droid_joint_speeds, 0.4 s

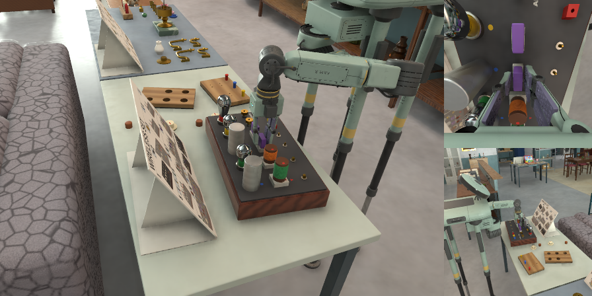R joints -102 102 76 124 72 94 72, 526 235 110, 0 0 -100, -99 11 0, 25. Torso joints 616. Base. Camera 960 1015 727, -29 -75 -60, -94 34 3

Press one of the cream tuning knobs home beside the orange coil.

[0.05, 0.16, -0.27, -0.12, -0.28, 0.16, -0.03, 0.56, 0.000, 0.000, 0.000, 0.000]
